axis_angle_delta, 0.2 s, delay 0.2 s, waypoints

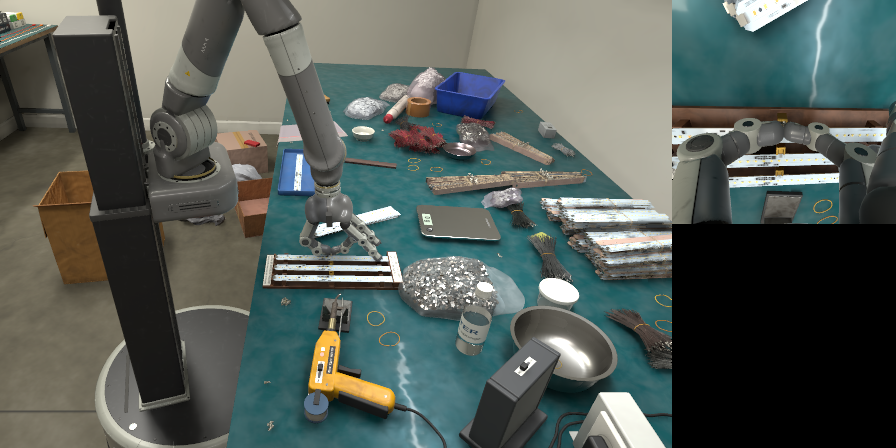R 369 -192 26, 8 -2 -100, 95 -29 9, 0, tips 0 -12 157, 30 118 163, 0 9 160, -30 114 166. Base. Camera 40 -1093 727, 30 79 -54, 95 -32 5

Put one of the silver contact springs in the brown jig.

position: 0.0 0.0 0.4; rotation: -0.09 0.09 -0.99 0.8; thumb: 0.0 0.2 0.0; index: 0.0 -0.4 0.3; middle: 0.0 -0.3 -0.2; ring: 0.0 -0.3 0.1
base: 0.0 0.0 0.0
